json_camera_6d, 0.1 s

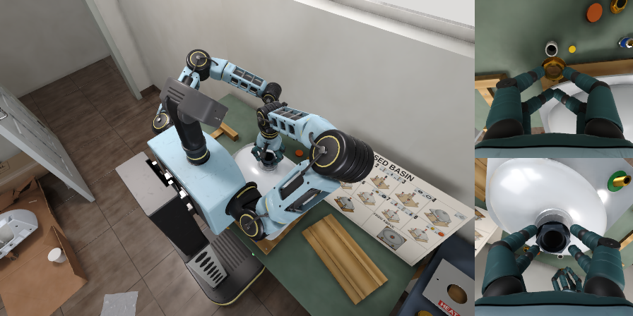R 117 -5 904, 7 58 81, -94 -24 25, 47, tips 18 -31 131, 19 31 131, -19 32 131, -19 -32 131. L 155 -126 1115, 9 58 81, 59 63 -51, 22, tips 19 19 130, 19 -19 131, -19 -6 126, -19 5 126. Base. Camera 1013, -7 -58 -81
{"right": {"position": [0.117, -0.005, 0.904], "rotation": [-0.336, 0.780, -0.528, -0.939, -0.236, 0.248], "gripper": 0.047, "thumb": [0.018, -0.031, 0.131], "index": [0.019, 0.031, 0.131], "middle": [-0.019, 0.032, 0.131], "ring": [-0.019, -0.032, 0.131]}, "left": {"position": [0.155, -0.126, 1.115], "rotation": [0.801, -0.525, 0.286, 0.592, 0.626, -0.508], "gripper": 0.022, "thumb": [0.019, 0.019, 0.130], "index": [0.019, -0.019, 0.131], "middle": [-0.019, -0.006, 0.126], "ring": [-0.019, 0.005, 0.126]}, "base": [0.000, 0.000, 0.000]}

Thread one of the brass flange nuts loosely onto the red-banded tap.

{"right": {"position": [0.120, -0.024, 0.885], "rotation": [-0.261, 0.795, -0.547, -0.963, -0.174, 0.206], "gripper": 0.041, "thumb": [0.018, -0.027, 0.131], "index": [0.019, 0.026, 0.131], "middle": [-0.019, 0.027, 0.131], "ring": [-0.019, -0.027, 0.131]}, "left": {"position": [0.085, -0.176, 1.129], "rotation": [0.782, -0.537, 0.317, 0.620, 0.612, -0.491], "gripper": 0.007, "thumb": [0.019, 0.000, 0.123], "index": [0.019, 0.012, 0.115], "middle": [-0.019, 0.008, 0.118], "ring": [-0.019, -0.008, 0.118]}, "base": [0.000, 0.000, 0.000]}
